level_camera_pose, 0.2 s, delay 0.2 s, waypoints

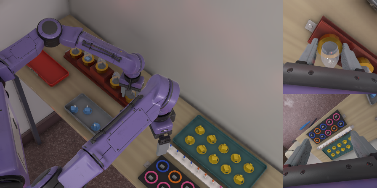R 80 907 533, 0 100 0, -34 0 94, 94. L 13 1265 946, 0 100 0, -95 0 32, 55. Base. Camera 1323, 4 80 60, 100 -5 0
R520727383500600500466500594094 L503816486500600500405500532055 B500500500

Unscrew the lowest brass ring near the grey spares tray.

L504816486501600500409501458045 B501500501
